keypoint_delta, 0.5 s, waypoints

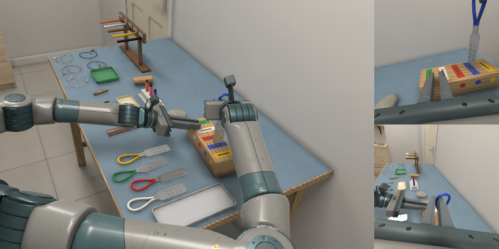R 128 549 860, -7 41 91, 100 0 8, 9. L 71 718 967, 90 31 30, 31 0 -95, 14. Camera 808, 3 60 80, 100 -5 0

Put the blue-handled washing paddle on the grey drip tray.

R493474493519524490502527485 L500504500499503501499503501
